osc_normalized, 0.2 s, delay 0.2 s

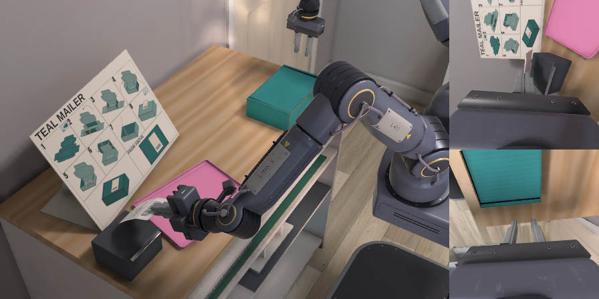R 576 -221 123, 3 0 -100, 100 -1 3, 28. L 495 625 164, 92 1 -40, -40 0 -92, 0. Base. Camera -83 1233 1040, 42 -63 -65, -83 -55 0

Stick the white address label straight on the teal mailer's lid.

[0.000, 0.000, 0.000, 0.000, 0.000, 0.000, 0.49, 0.078, -0.349, -0.002, -0.004, -0.015, -0.002, 1.00, 0.000, 0.000, 0.000]
